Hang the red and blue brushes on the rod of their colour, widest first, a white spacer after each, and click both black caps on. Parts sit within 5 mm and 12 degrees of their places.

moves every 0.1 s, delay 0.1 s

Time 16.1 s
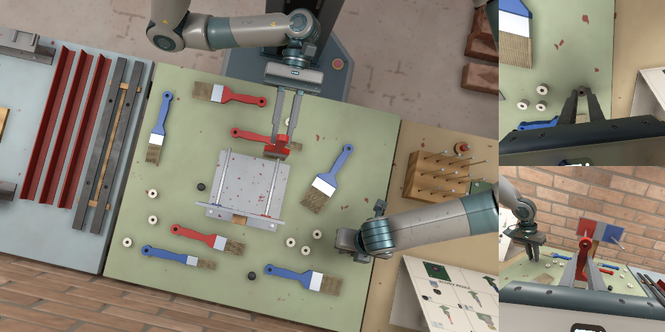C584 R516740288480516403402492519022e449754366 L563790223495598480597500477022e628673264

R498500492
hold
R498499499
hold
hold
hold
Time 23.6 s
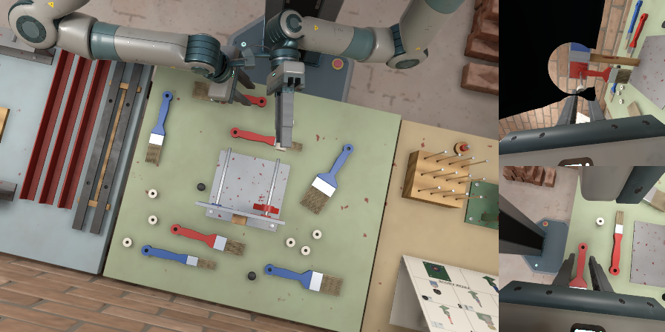C584 R499780328537593492479500402036e392708351 L517731285497505400475597506022e598759354

hold
hold
hold
hold
R501507500 L501499497
R501515500500499500500 L500500493
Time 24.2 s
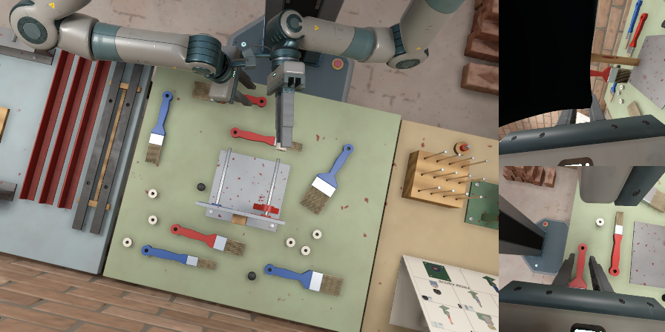C584 R499780328537593492479500402036e392709351 L517731285497505400475597506022e598759354

R501521500 L499500490
R501522500 L498500488
R501518500499499500500 L498499489
R501514500 L498499490
R501509501 L499499492
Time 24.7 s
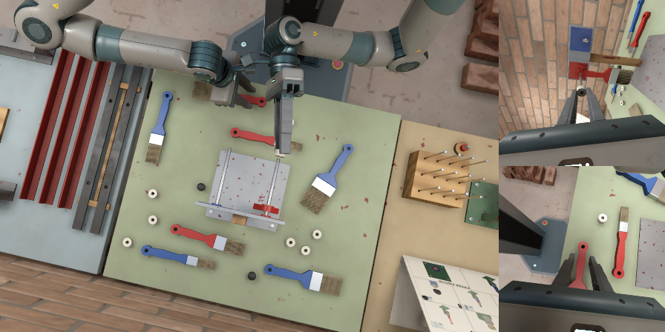C584 R499788328537593493480500402036e393711352 L516731281497505400475597506022e597759352

R501505501500500500464e501499497 L500499494
Re501498496
hold
hold
hold
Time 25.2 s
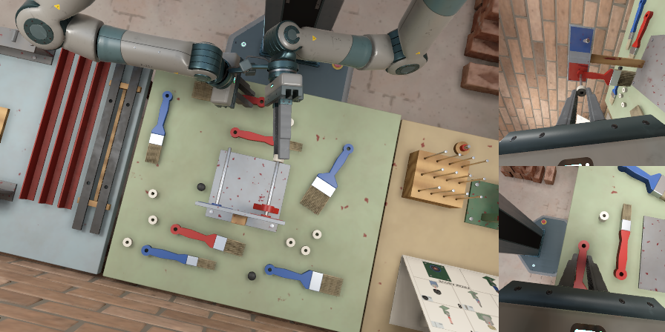C584 R499790328537593492480500402022e393711352 L516731278497505400475597506022e597758350

hold
L499499488
L496499475e494497480
L492500460e491495469
L490500450e489494464
L489500448e488493464
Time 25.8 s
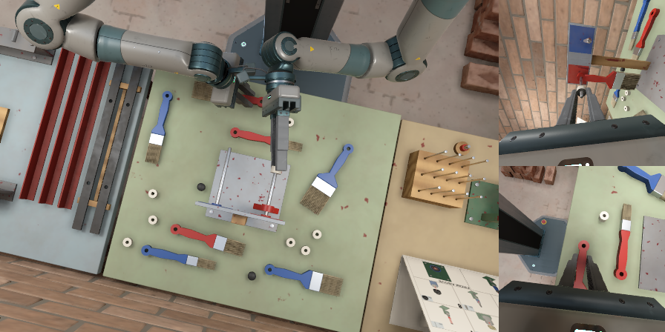C584 R499790328537593492480500402022e393711352 L514731270497505400475597505022e596758345

L490499453
L493499464
L496499476
L498499486
L500499494500500500512
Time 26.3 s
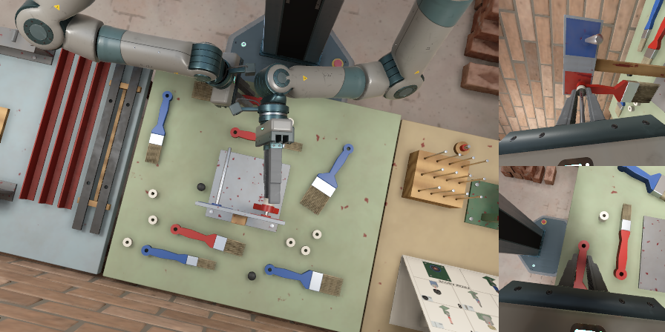C584 R499790328537593492480500402022e393711352 L510731254497505400475597506022e592755334

hold
L501499499
hold
L501499502
L502499508
